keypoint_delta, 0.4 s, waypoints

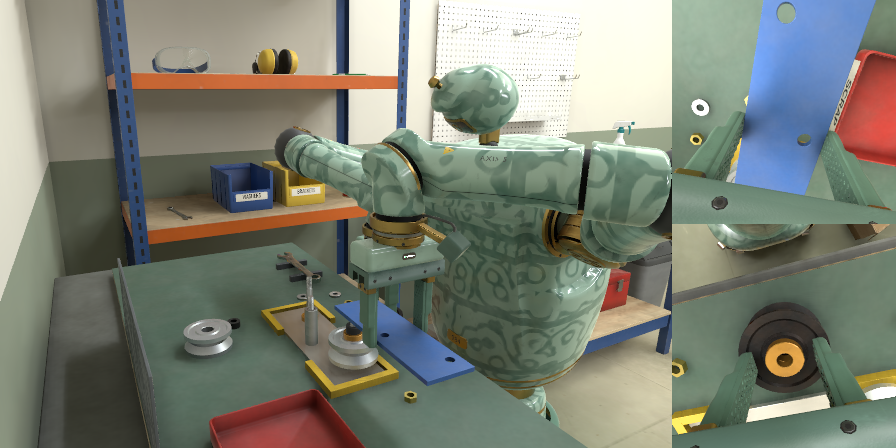R 82 378 838, 2 100 0, 45 0 -89, 50. L 76 297 582, 0 100 0, -89 0 -45, 66. Base. Camera 446, 0 26 97, 100 0 0

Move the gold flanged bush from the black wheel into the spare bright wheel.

R500493500522499455477500545 L500498500509500505491500496
